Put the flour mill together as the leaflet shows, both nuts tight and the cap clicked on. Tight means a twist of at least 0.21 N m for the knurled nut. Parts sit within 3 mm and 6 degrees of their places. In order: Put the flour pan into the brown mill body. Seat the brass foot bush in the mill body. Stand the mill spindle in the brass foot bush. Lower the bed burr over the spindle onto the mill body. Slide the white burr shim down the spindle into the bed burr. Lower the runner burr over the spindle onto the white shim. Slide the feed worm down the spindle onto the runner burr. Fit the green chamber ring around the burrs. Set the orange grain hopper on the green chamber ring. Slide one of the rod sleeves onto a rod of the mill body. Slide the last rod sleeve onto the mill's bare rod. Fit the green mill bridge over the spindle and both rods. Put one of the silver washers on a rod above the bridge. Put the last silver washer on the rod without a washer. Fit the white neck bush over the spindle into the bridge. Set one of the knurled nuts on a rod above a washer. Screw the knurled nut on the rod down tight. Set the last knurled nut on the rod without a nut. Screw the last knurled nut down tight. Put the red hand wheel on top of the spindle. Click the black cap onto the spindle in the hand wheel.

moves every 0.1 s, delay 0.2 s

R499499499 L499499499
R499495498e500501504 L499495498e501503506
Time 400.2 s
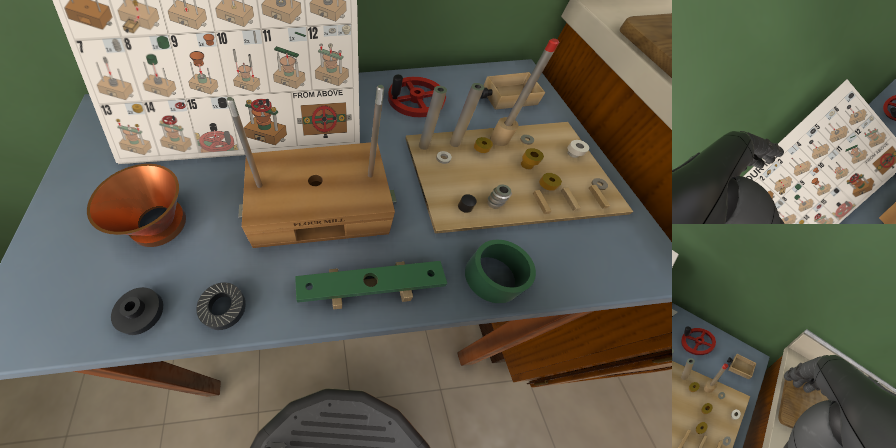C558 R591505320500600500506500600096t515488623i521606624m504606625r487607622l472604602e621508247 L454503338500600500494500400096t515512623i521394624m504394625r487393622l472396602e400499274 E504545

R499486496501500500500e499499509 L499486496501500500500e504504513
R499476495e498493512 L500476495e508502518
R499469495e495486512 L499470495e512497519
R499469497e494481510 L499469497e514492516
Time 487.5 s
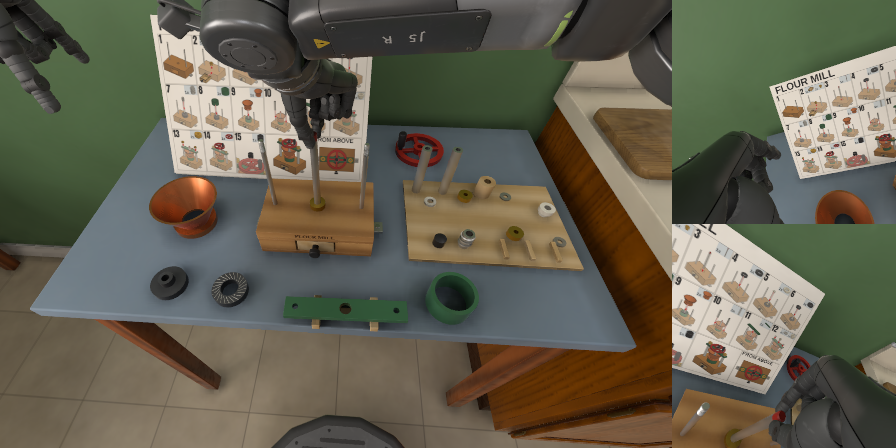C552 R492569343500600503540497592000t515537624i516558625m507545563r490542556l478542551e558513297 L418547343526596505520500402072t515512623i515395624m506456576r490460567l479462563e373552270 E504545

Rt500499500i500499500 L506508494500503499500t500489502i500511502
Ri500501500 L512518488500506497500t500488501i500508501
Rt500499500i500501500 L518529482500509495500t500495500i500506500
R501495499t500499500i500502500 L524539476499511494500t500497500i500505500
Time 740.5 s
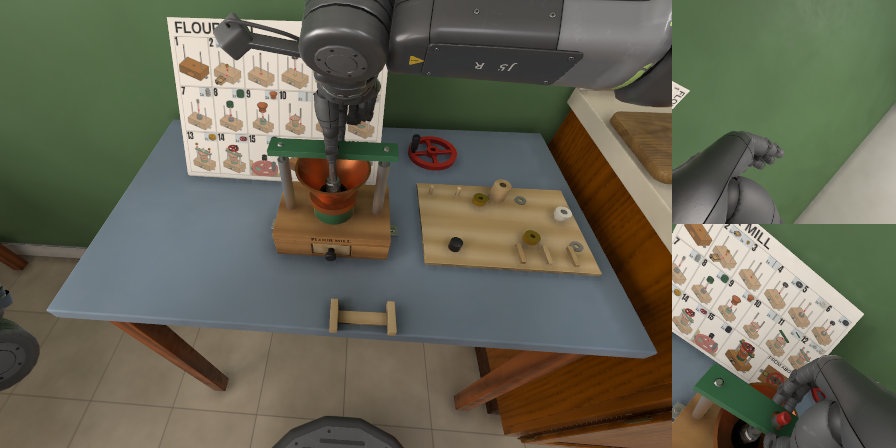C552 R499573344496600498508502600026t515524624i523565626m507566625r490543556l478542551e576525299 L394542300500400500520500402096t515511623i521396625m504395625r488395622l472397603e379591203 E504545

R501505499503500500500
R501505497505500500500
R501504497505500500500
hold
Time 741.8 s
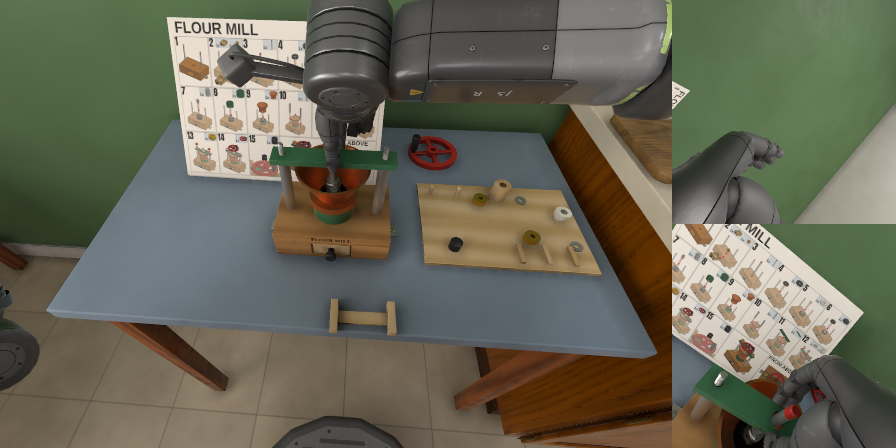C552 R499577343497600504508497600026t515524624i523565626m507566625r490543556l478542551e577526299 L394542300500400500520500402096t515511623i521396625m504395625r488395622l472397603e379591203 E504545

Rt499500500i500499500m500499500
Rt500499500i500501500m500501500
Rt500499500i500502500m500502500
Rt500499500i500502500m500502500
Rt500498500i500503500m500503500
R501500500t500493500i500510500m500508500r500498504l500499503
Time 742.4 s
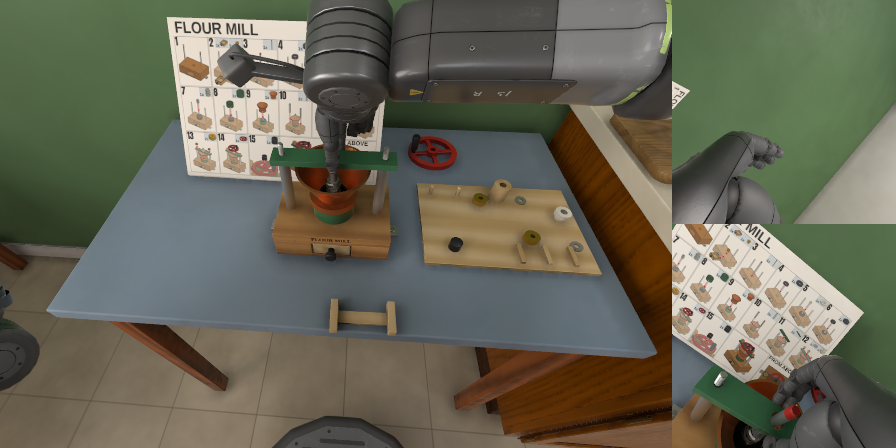C552 R499577343497600504508497600031t515521625i524567626m507568625r490543556l478542551e577526299 L394542300500400500520500402096t515511623i521396625m504395625r488395622l472397603e379591203 E504545

Rt500494500i500509499m500508500r500499503e498496499
Rt500497500r500498507l501498506
Rr500500504l501499503
Rt500501500r500500504
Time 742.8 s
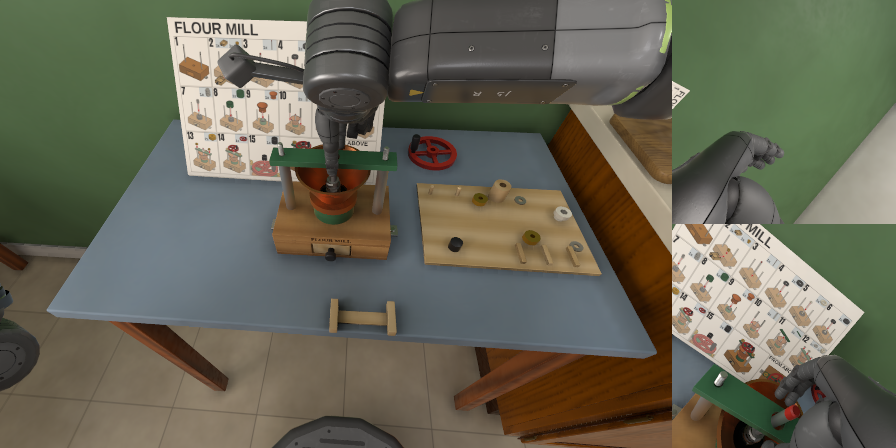C552 R499577343497600504508497600045t515516625i524576626m507576626r490542559l478541553e577525299 L394542300500400500520500402096t515511623i521396625m504395625r488395622l472397603e379591203 E504545

Rr500500502l500500502
Rr500500502
Ri500499500
R502497499r500499501l500500502
R505494499r500499501
R508489499r500499501l501500501
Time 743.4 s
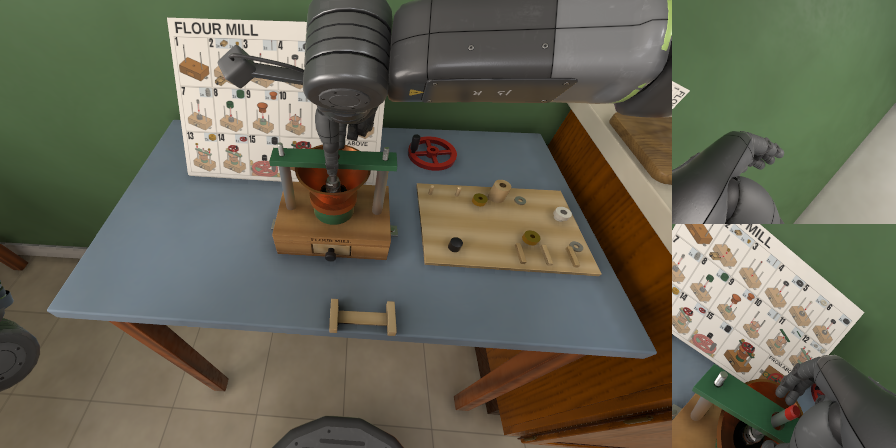C552 R499577343497600504508497600045t515516625i524577625m507577626r490541565l478540558e577525299 L394542300500400500520500402096t515511623i521396625m504395625r488395622l472397603e379591203 E504545

R510486499
R510486499
R508489499
R506492499
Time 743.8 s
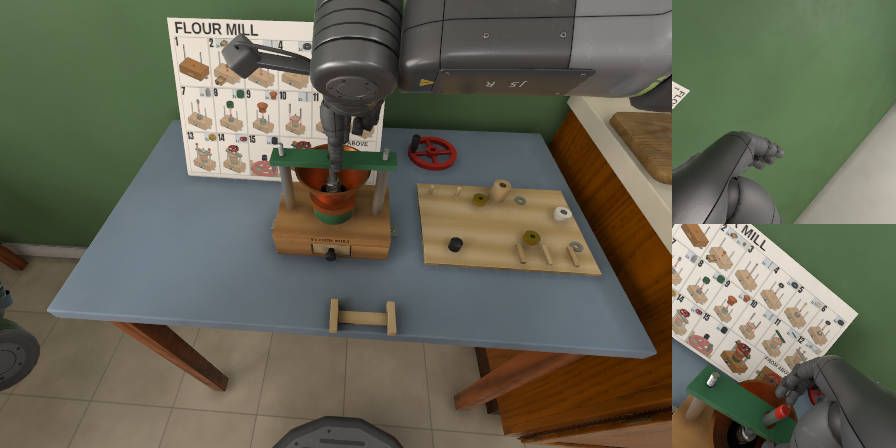C552 R501573343497600504508497600045t515516625i524577625m507577626r490540566l479539559e579523298 L394542300500400500520500402096t515511623i521396625m504395625r488395622l472397603e379591203 E504545

hold
hold
hold
hold
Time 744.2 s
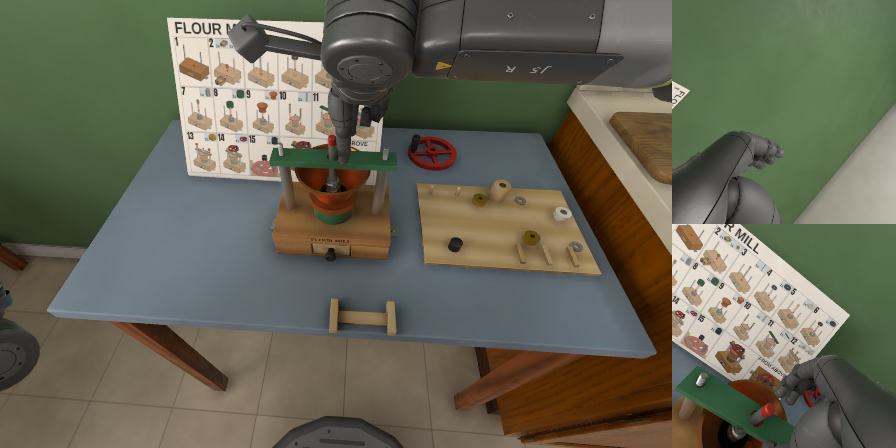C552 R503571343497600504508497600045t515516625i524577625m507577626r490540566l479539559e581522297 L394542300500400500520500402096t515511623i521396625m504395625r488395622l472397603e379591203 E504545

Rt500497500i499505501m499496498
Rt500488501i497514502m498482488
Rt500479500i495521500m499469469
Rt500477498i494519498m500473460
Rt501483497i495515496m501487467
Ri497508498
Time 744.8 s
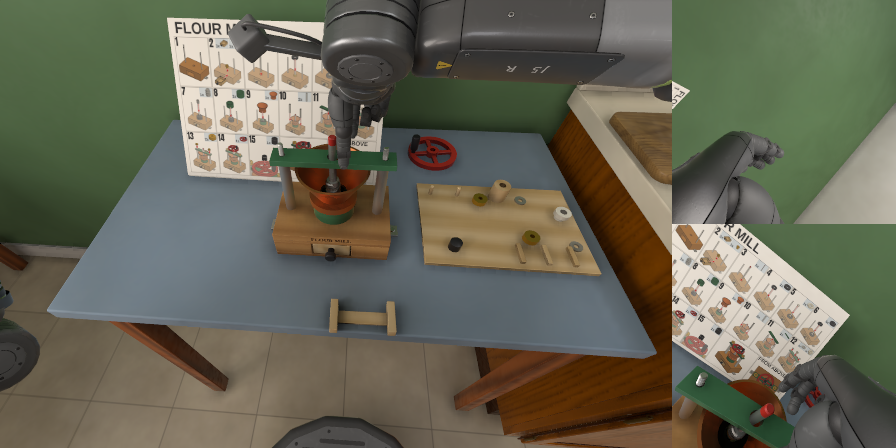C552 R503571343497600504508497600057t515501625i520595627m505550602r490540566l479539559e580522297 L394542300500400500520500402096t515511623i521396625m504395625r488395622l472397603e379591203 E504545

Rt500496499m501499494
Rm500500496
hold
hold
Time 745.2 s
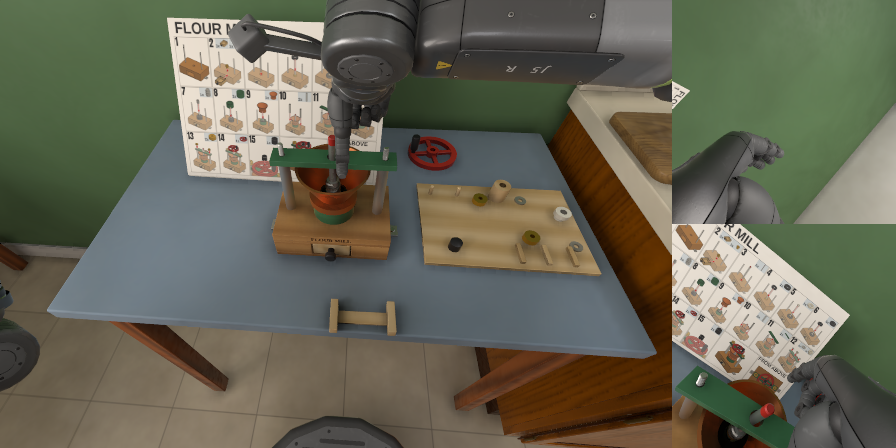C552 R503571343497600504508497600071t515488623i516606624m506543578r490540566l479539559e580522297 L394542300500400500520500402096t515511623i521396625m504395625r488395622l472397603e379591203 E504545

hold
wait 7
R508498501500500499500t500509502i499492502
R516498503t500515502i499486502
R530497505t500515500i499484498
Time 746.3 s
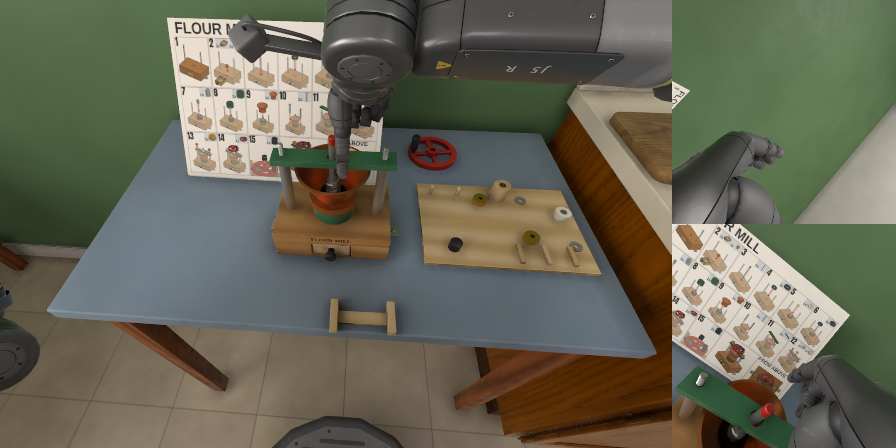C552 R504571343497600504508497600069t515489623i515604624m506543575r490540566l479539559e581522297 L394542300500400500520500402096t515511623i521396625m504395625r488395622l472397603e379591203 E504545

R541498506t500512494i500489494
R551501508499500500500t500511488i500490487
R555505509t501511484i501489485
R555510509t501509488i501490489
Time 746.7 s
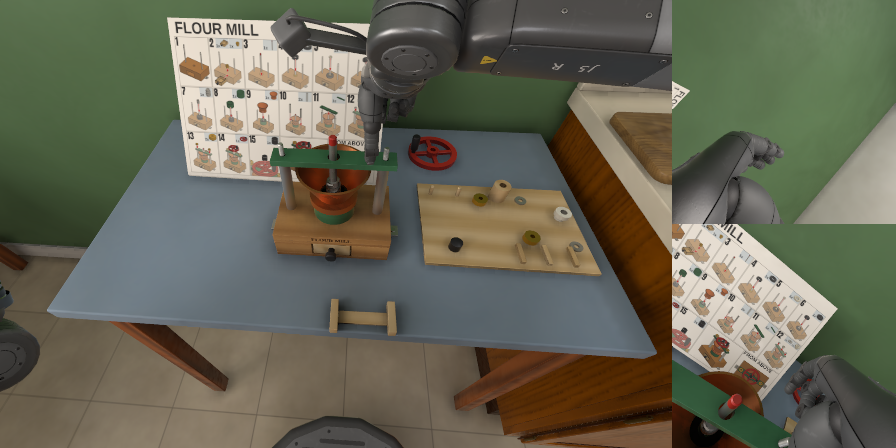C552 R517570345498600503508497600040t515509619i515584618m506543575r490540566l479539559e592524293 L394542300500400500520500402096t515511623i521396625m504395625r488395622l472397603e379591203 E504545

R554514509500500499500t501511493i502491495
R553520509t500504498i500499499m500500499
R552525509499500499500i500498500
R552528508t500502500i500498500
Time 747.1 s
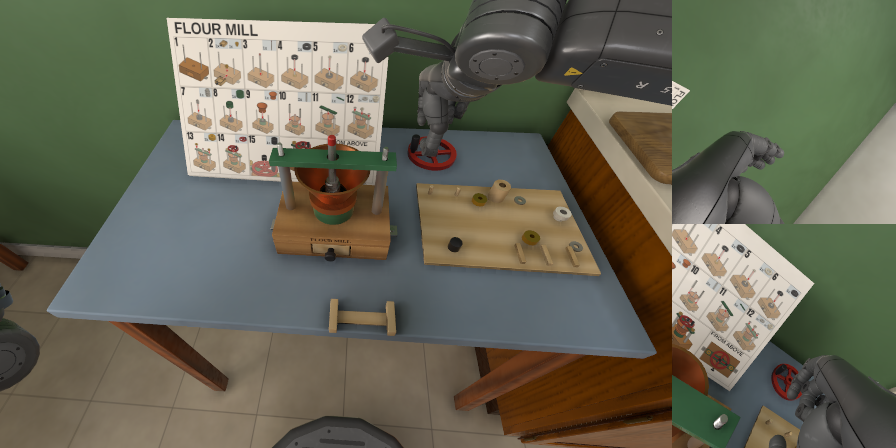C552 R534574348498600503508497600023t516520607i517572608m506543575r490540566l479539559e603528287 L394542300500400500520500402096t515511623i521396625m504395625r488395622l472397603e379591203 E504545

R552530508t501503500
R552530508t500502499i500497499
R551530509500500499500t501507498i502491497m501500497r500500498l500500498e522515478
R551530509499500499500t500500499i500499500m501500500r500501500l500499500
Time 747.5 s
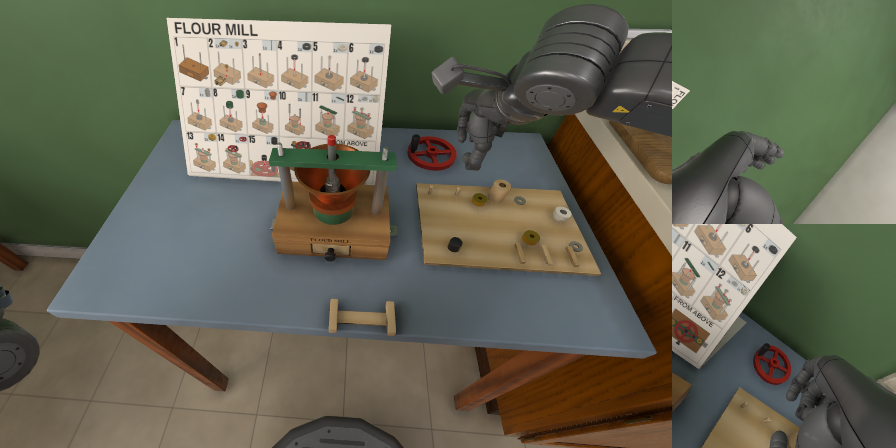C552 R556586352499600502508498600019t517523606i517570607m506543574r490540566l479539559e617538277 L394542300500400500520500402096t515511623i521396625m504395625r488395622l472397603e379591203 E504545

R551531509t500499501i499503501m500500501r500500501
R551531508l500500501
R550530508
R549530508500500499500
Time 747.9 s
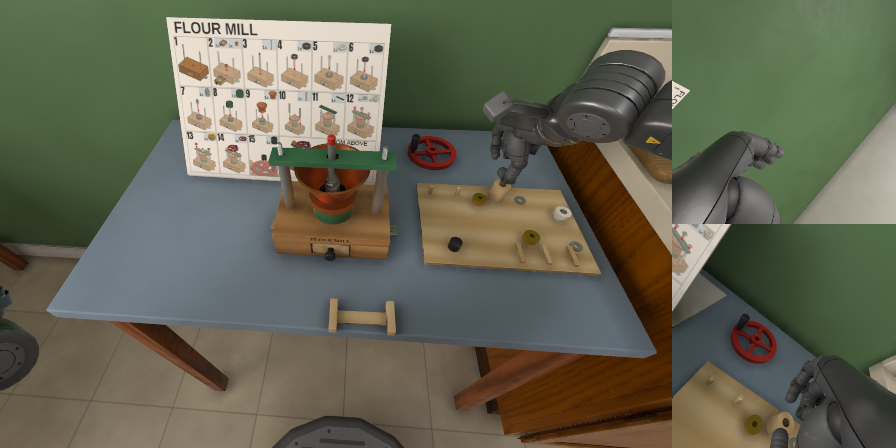C552 R572597355499600500507500600018t517524606i517569607m506543574r490540566l479539559e622541271 L394542300500400500520500402096t515511623i521396625m504395625r488395622l472397603e379591203 E504545

R545528508
R535527506
R523526504500500500500
R510522501
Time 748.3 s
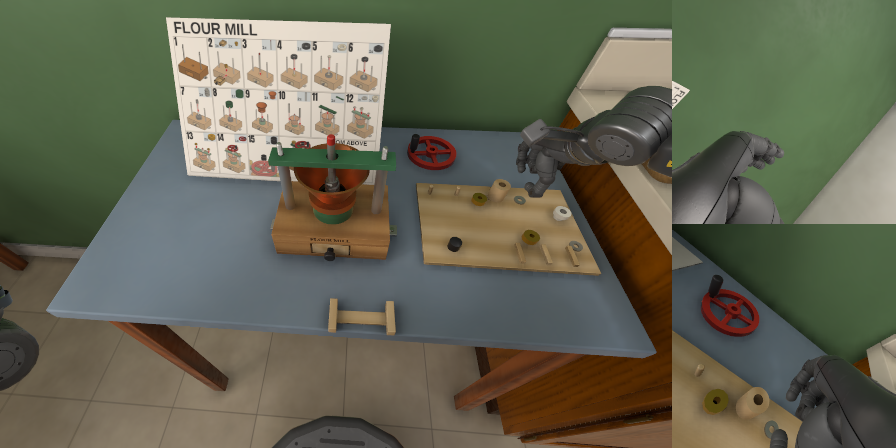C552 R592609358500600500507500600019t516523607i517571607m506543574r490540566l479539559e627548265 L394542300500400500520500402096t515511623i521396625m504395625r488395622l472397603e378591203 E504545

R503516500
R500509500
hold
hold
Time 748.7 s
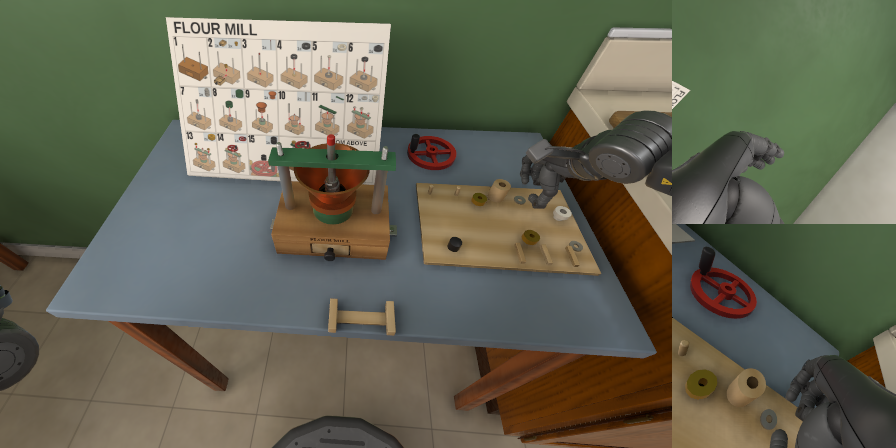C552 R594616359500600500507500600019t516523607i517571607m506543574r490540566l479539559e627550265 L394542300500400500520500402096t515511623i521396625m504395625r488395622l472397603e378591203 E504545

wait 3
R499499500
hold
R499499501
hold
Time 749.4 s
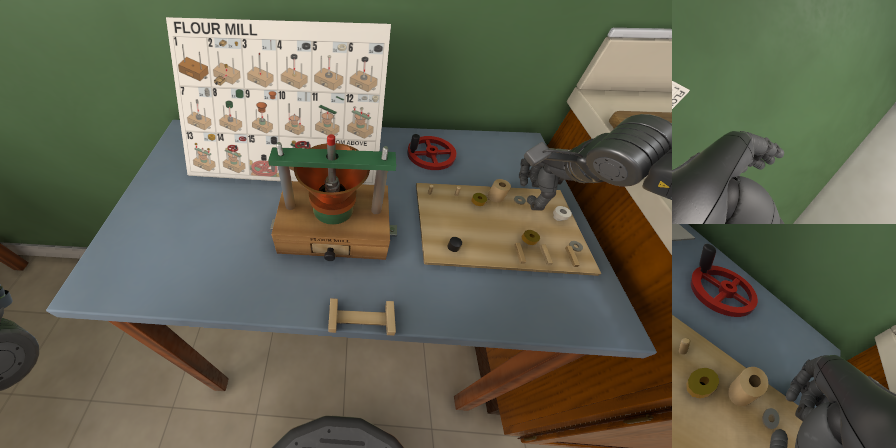C552 R594616359500600500507500600019t516523607i517571607m506543574r490540566l479539559e627551265 L394542300500400500520500402096t515511623i521396625m504395625r488395622l472397603e378591203 E504545

R500499500
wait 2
R500501500
R500504500
R500506500
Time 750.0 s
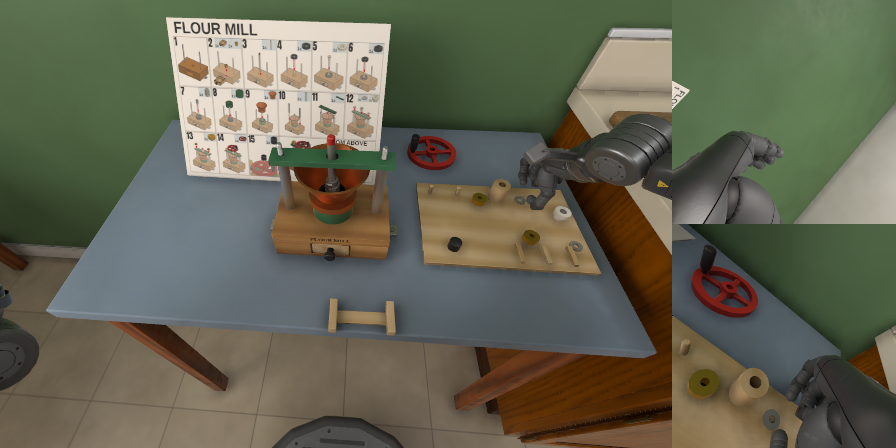C552 R594616359500600500507500600019t516523607i517571607m506543574r490540566l479539559e627551265 L394542300500400500520500402096t515511623i521396625m504395625r488395622l472397603e378591203 E504545

R500506500e499498502
R500506500
R500505499
R500506499
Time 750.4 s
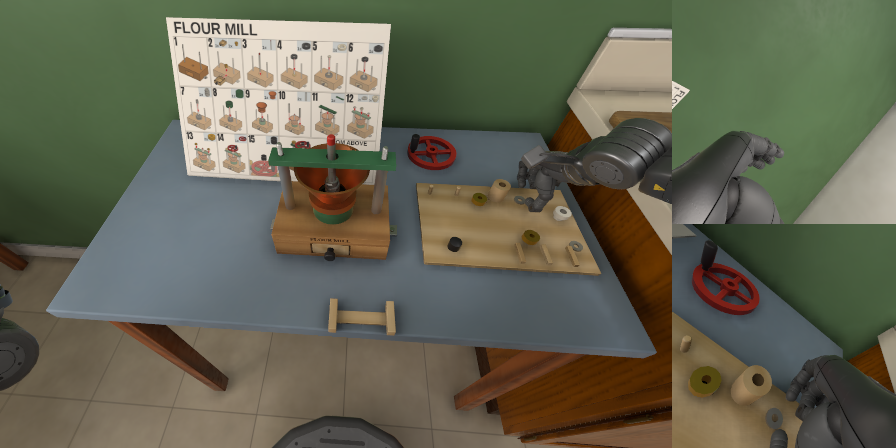C552 R594618359500600500507500600019t516523607i517571607m506543574r490540566l479539559e626551266 L394542300500400500520500402096t515511623i521396625m504395625r488395622l472397603e378591203 E504545

R500506499
R500506500
R500505500
R500503500
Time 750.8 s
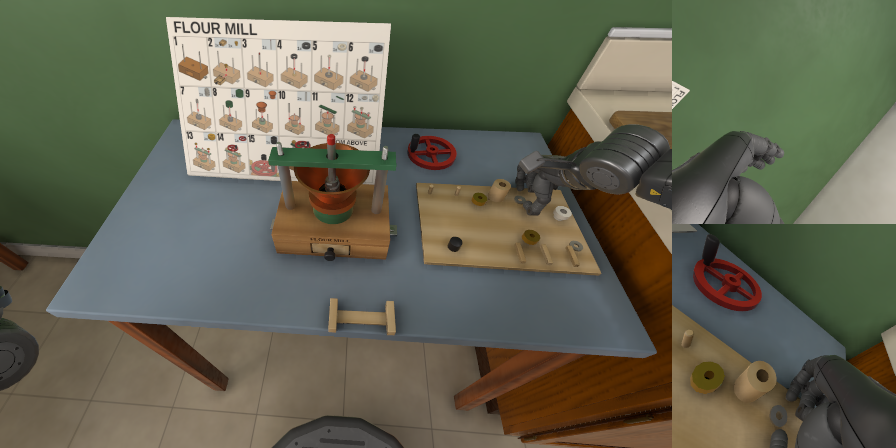C552 R594620359500600500507500600019t516523607i517571607m506543574r490540566l479539559e626551266 L394542300500400500520500402096t515511623i521396625m504395625r488395622l472397603e378591203 E504545

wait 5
R500501499
hold
hold
Rt501503500i500497501
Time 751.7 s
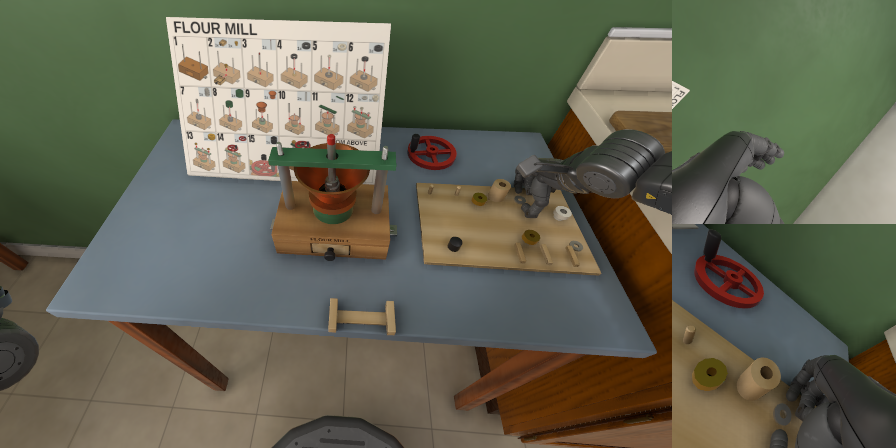C552 R594622358500600500507500600019t516523607i517571607m506543574r490540566l479539559e626552266 L394542300500400500520500402096t515511623i521396625m504395625r488395622l472397603e379591203 E504545

Rt501505500i501495501
R500501500
Ri500495500
Ri500495500
Rt500501500i500495500
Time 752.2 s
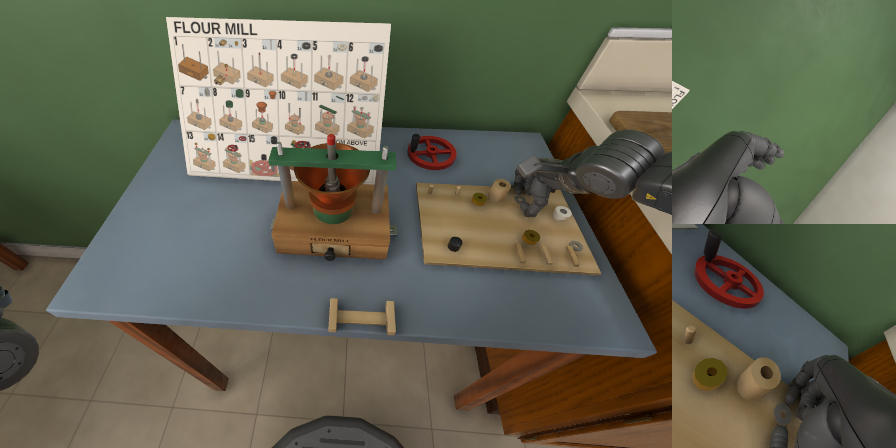C552 R594622359500600500507500600013t517527607i518567608m506543574r490540566l479539559e626552266 L394542300500400500520500402096t515511623i521396625m504395625r488395622l472397603e379591203 E504545

Rt500502500i500495500
Rt500503500i500495500
Rt500500499i500499499
Rt500503498i500497498m500500498r500500498l500500498
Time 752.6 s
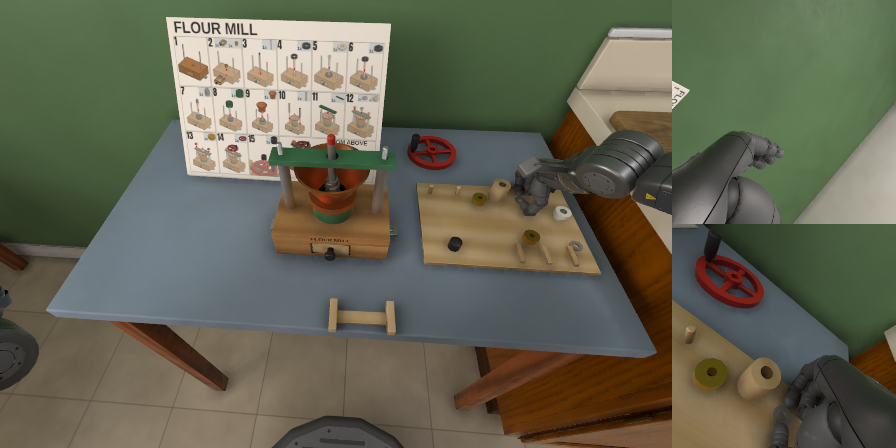C552 R594622359500600500507500600008t517529607i518562608m506543574r490540566l479539559e626552266 L394542300500400500520500402096t515511623i521396625m504395625r488395622l472397603e379591203 E504545

Ri501497498m500500497r500500497l501500497
Ri501496499m500500497r500500497
Rm500500497r500500497l501501497
Rm500500497r500500497
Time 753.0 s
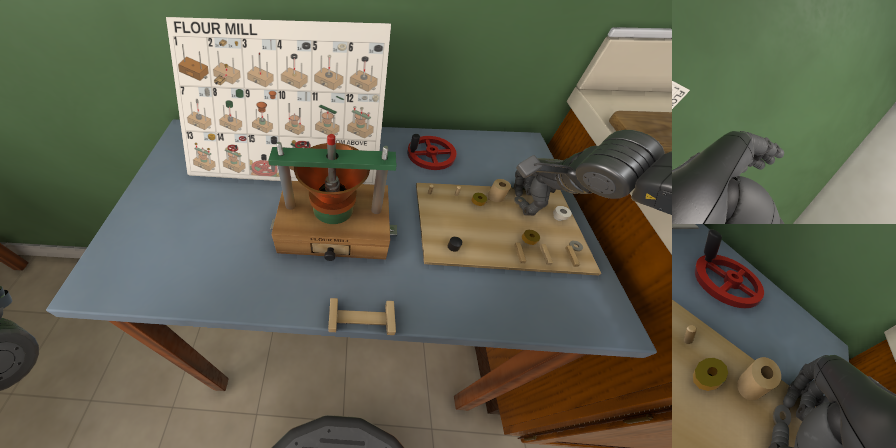C552 R594622359500600500507500600008t518530606i518562607m506543571r490540563l479539557e626552266 L394542300500400500520500402096t515511623i521396625m504395625r488395622l472397603e378591204 E504545

Rm500500497r500500497l500500498
Rm500500497r500500497l500500498
R500498500
R500496500m500501498r500501498l500501498
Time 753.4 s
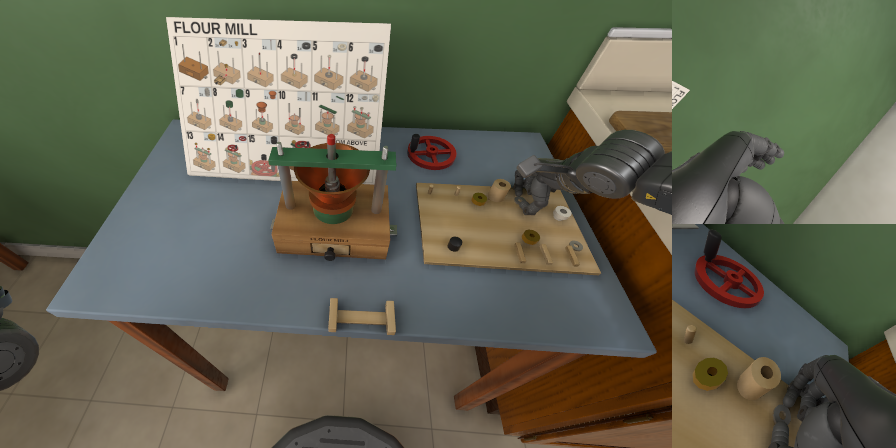C552 R594622359500600500507500600008t518530606i518562608m506543567r490540560l479540554e626552266 L394542300500400500520500402096t515511623i521396625m504395625r488395622l472397603e378591204 E504545

R500492500
R500487500
R500480500m500501499r499501499
R499473500
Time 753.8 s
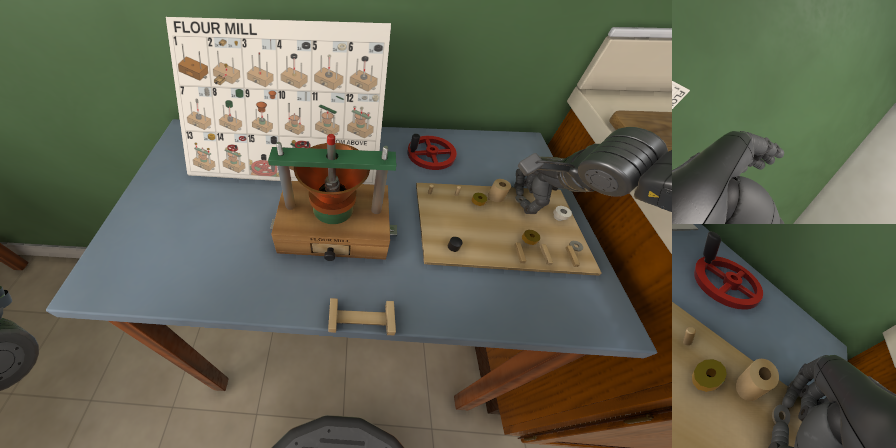C552 R594620358500600500507500600008t518530606i518562608m506544565r490541558l479541552e627551266 L394542300500400500520500402096t515511623i521396625m504395625r488395622l472397603e378591203 E504545

R495470500
R488470501500499500500
R478474501
R468477501
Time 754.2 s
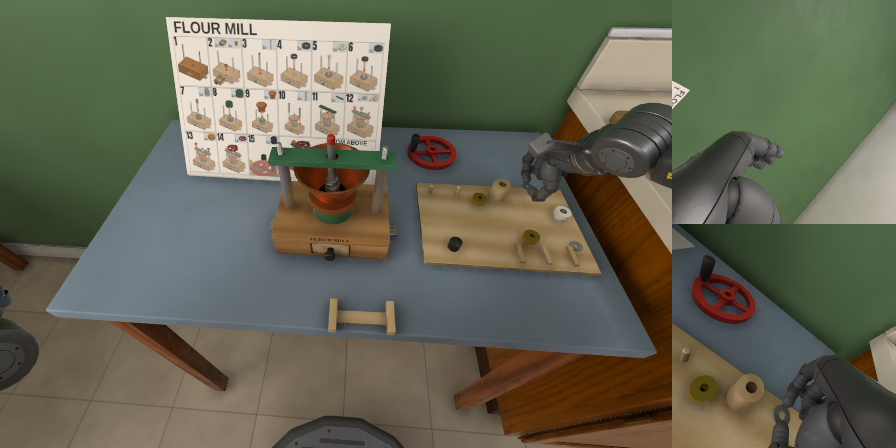C552 R592610358500600500507500600008t518530606i518562608m506545565r490541557l478541552e627548265 L394542300500400500520500402096t515511623i521396625m504395625r488395622l472397603e378591203 E504545

R462479501500499500500
R460479501500498500500
R460479501e487487517
R460479500499498500500
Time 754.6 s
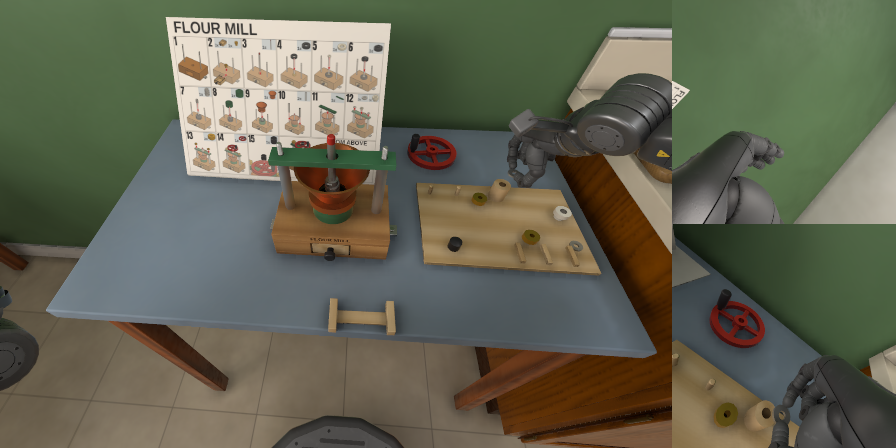C552 R581602359500600500506500600008t518530606i518562608m506545565r490541557l478541552e625546268 L394542300500400500520500402096t515511623i521396625m504395625r488395622l472397603e378591203 E504545

R460479501
R460481500
R460480501500499500500
R460480500500498500500
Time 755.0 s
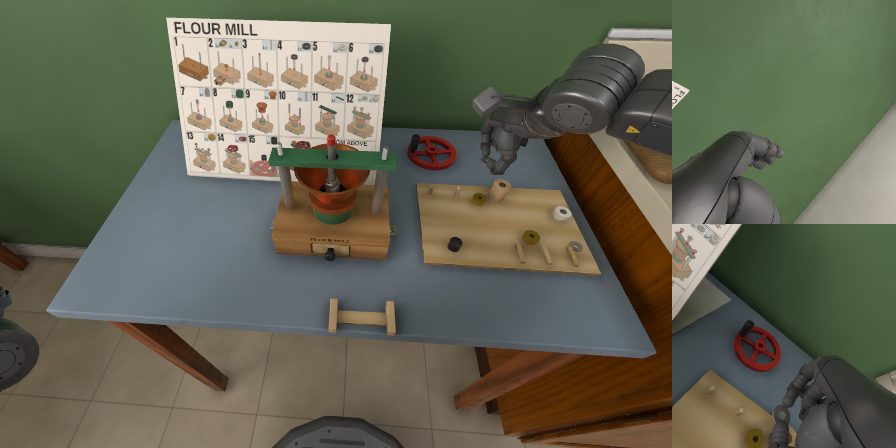C552 R564594359500600500504500600008t518530606i518562608m506545565r490541557l478541552e618540277 L394542300500400500520500402096t515511623i521396625m504395625r488395622l472397603e379591203 E504545

R460479501
R460479500500498500500
R460479501
R461480500500498500500e474484517
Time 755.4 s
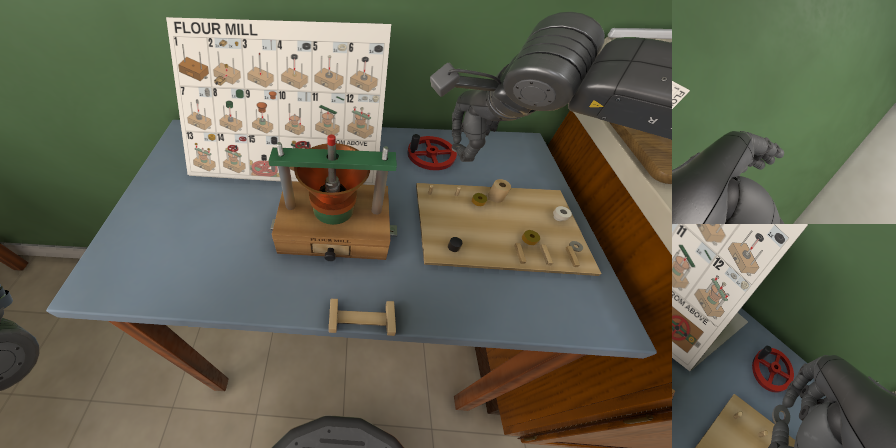C552 R551588359500600500502500600008t518530606i518562608m506545565r490541557l478541552e612537282 L394542300500400500520500402096t515511623i521396625m504395625r488395622l472397603e379591203 E504545

R461480501
R461479500
R460479500500499501500
R461479500500498501500
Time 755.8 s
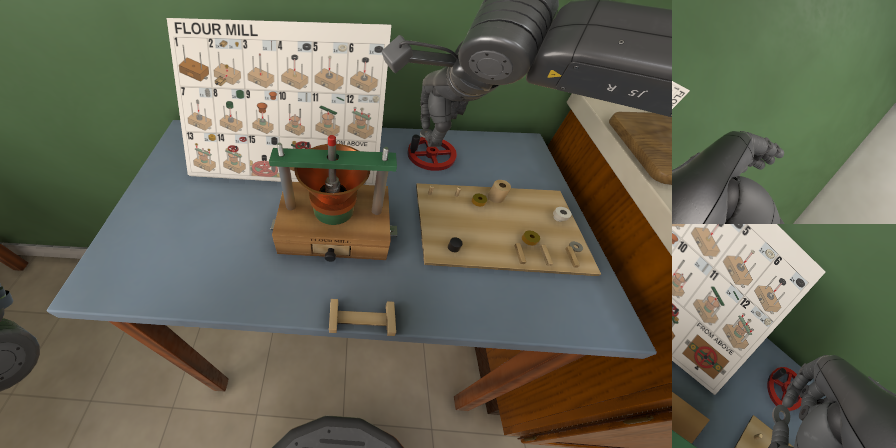C552 R536580360501600500500500600008t518530606i518562608m506545565r490541557l478541552e603532289 L394542300500400500520500402096t515511623i521396625m504395625r488395622l472397603e379591203 E504545

R461481500
R462482498
R461484496500499500500
R461486493501498500500
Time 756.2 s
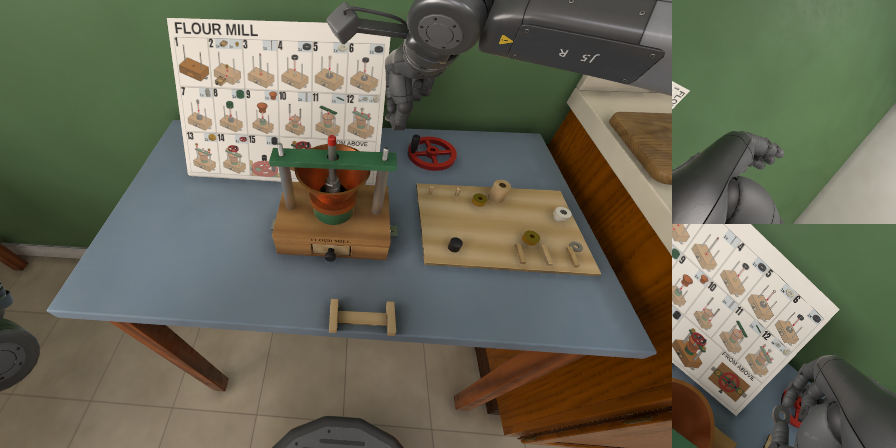C552 R521573360500600499498501600008t518530606i518562608m506545565r490541557l478541552e592528294 L394543300500400500520500402096t515511623i521396625m504395625r488395622l472397603e379591203 E504545

R461490490
R462492487
R462495485500499500500
R462498482500498500500
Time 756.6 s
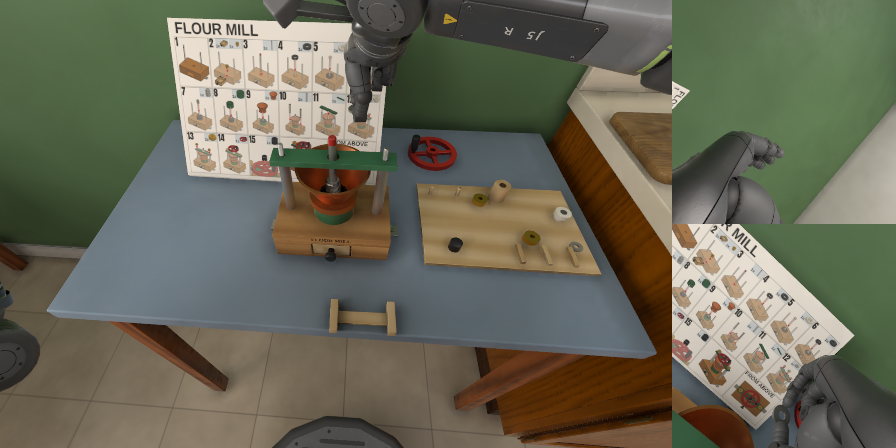C552 R504568356500600500496500600008t518530606i518562608m506545565r490541557l478541552e578524298 L394543300500400500520500402096t515511623i521396625m504395625r488395622l472397603e379591203 E504545

R462501480
R462502479500498500500
R464503480t500502499i500495497r500501500
R468504482
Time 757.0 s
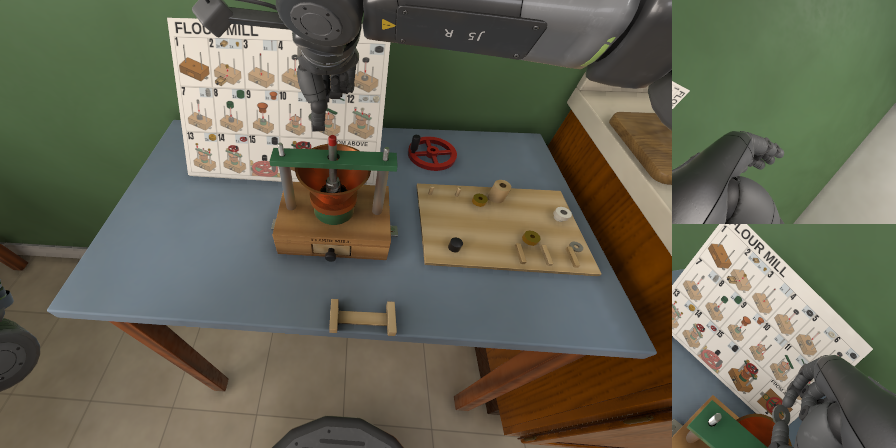C552 R489568350501600500494500600008t518530606i518562608m506545565r490541557l478541552e567522300 L394543300500400500520500402096t515511623i521396625m504395625r488395622l472397603e379591203 E504545

R476507485500499501500
R487510491
R497510497t500501499i501496498m500499500
R501506500t500500499i501497498m500499502r500500501l500500501
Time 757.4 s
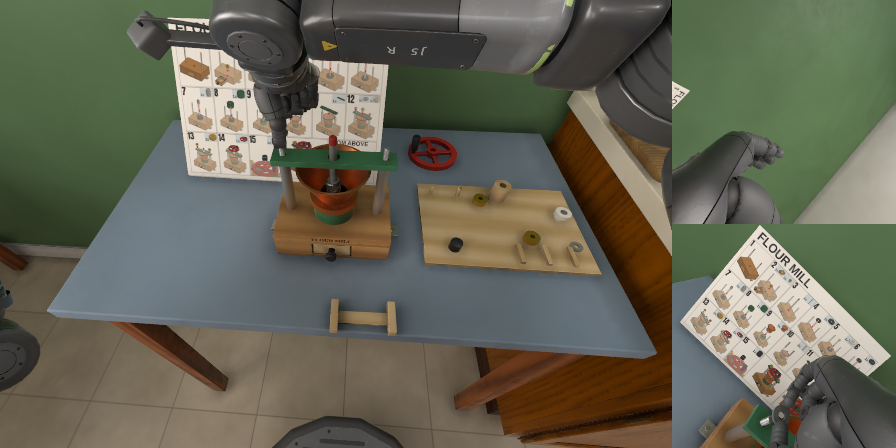C552 R480571344500600500493500600008t518530607i518562608m506545565r490542558l478541552e560522301 L395543300500400500520500402096t515511623i521396625m504395625r488395622l472397603e379591204 E504545

Rt499500499r500499502l500500502
Ri500497499m500500502
hold
hold
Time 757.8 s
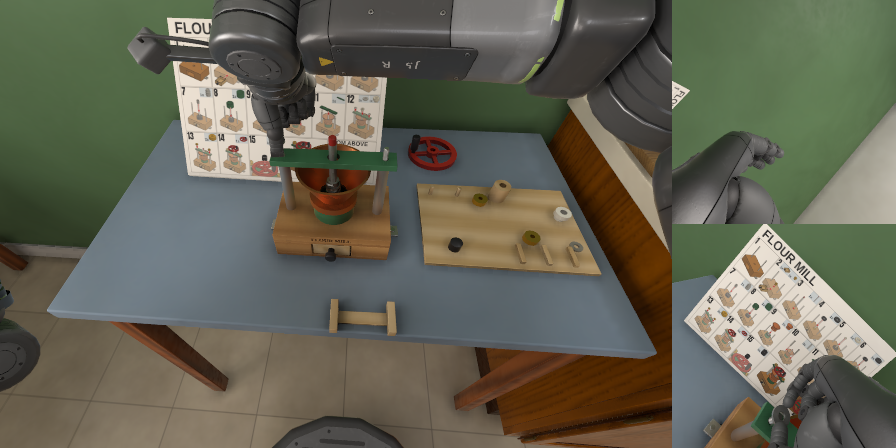C552 R479573344500600500493500600008t518529607i518561607m506544567r490541559l478541554e560523301 L395542300500400500520500402096t515511623i521396625m504395625r488395622l472397603e379591203 E504545

hold
R502499499
hold
R502499500
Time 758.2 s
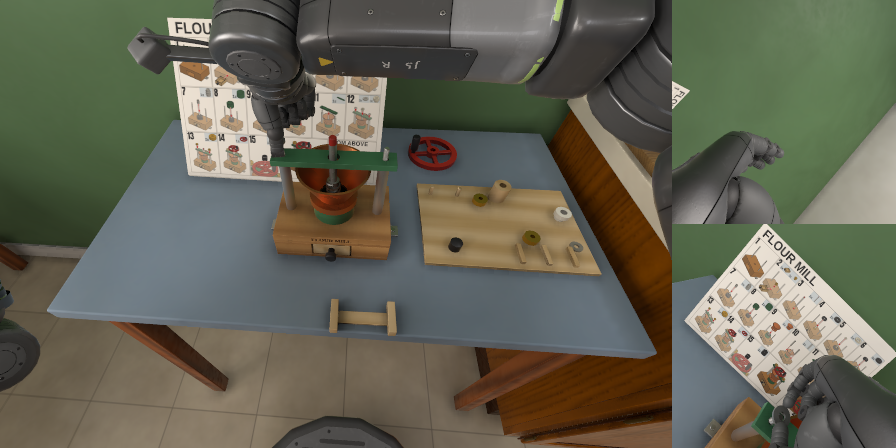C552 R479573344500600500493500600008t518529607i518561607m506544567r490541560l478541554e560523301 L395543300500400500520500402096t515511623i521396625m504395625r488395622l472397603e379591203 E504545

R502499500
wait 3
R502500501499500499500
R502501502498500498500
R502503502
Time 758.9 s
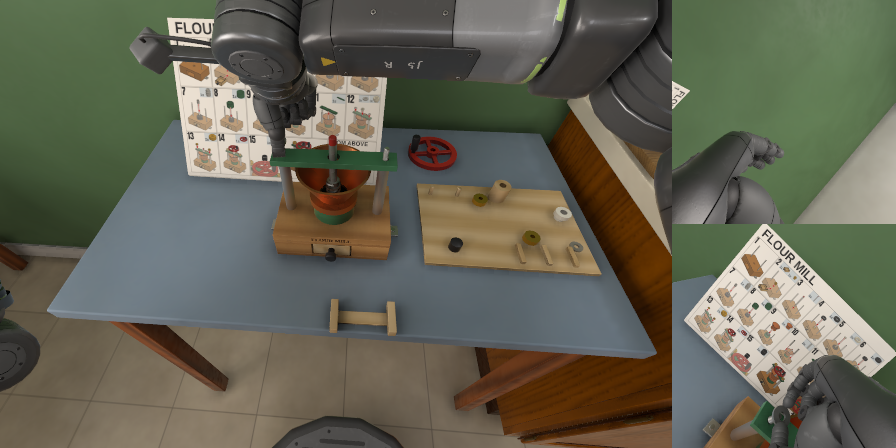C552 R480573344500600500493500600008t518529607i518561607m506544567r490541560l478541554e560523301 L395543300500400500520500402096t515511623i521396625m504395625r488395622l472397603e379591203 E504545

R502503501
R502504500
R501504499
R501505499
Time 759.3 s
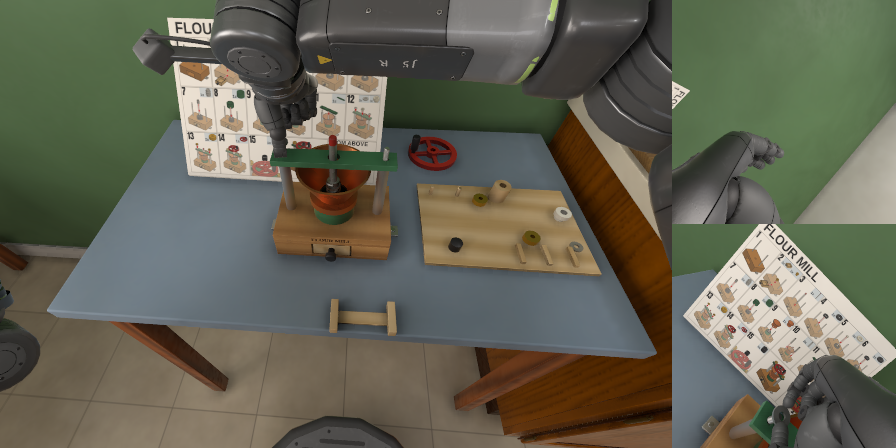C552 R480574345502600498493502600008t518529607i518561607m506544567r490541560l478541554e559524301 L395543300500400500520500402096t515511623i521396625m504395625r488395622l472397603e379591203 E504545

R501506499t500502499m500500501r500500501l501499501
R501506500
R501506500
R501505500
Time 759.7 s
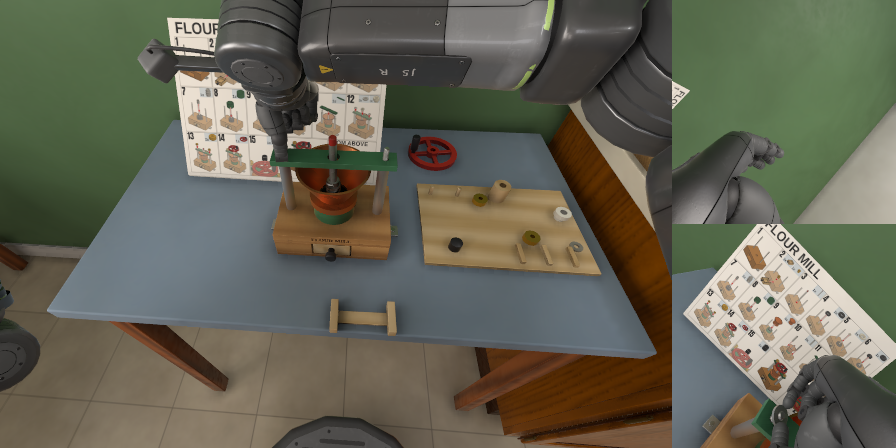C552 R480576345502600498493502600008t518530606i518561607m506544567r490541560l478541554e559525302 L395543300500400500520500402096t515511623i521396625m504395625r488395622l472397603e379591203 E504545

R500505499
hold
hold
hold
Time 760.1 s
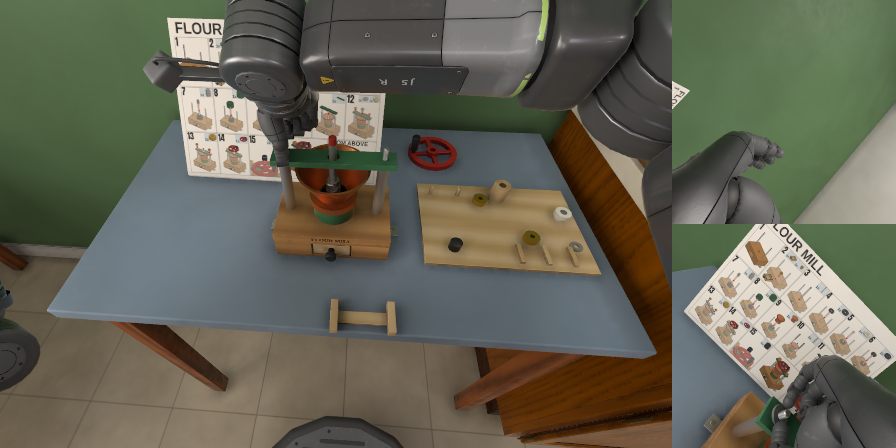C552 R480578345502600498493502600007t518530607i518561607m506544568r490541561l479540555e559526302 L395542300500400500520500402096t515511623i521396625m504395625r488395622l472397603e379591203 E504545

Ri500498499
Rt500501500i500499500
Rt500499500i500501500
Rt500498500
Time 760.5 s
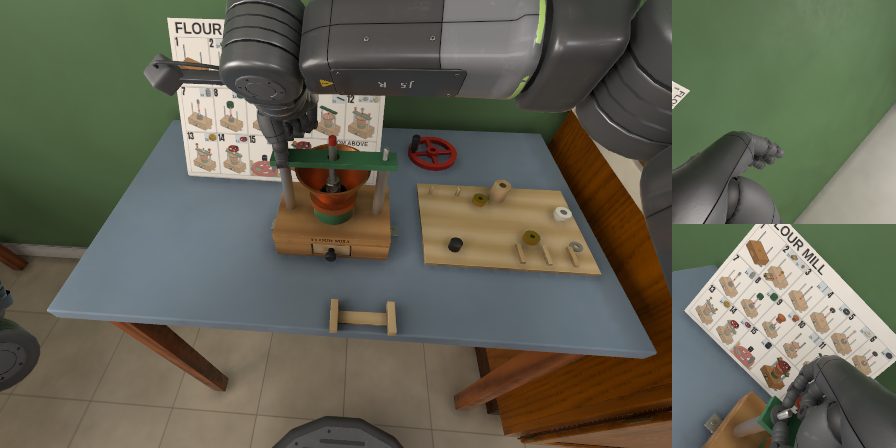C552 R480579345502600498493502600007t518530607i518561608m506544568r490541561l479540555e559526302 L394543300500400500520500402096t515511623i521396625m504395625r488395622l472397603e379591203 E504545

Rt500497500i500502500
Rt499493500i499508500m500500502r500500502l500500502
Rt499495500i499508500m500499504r500499503
Rm500499505r500499503
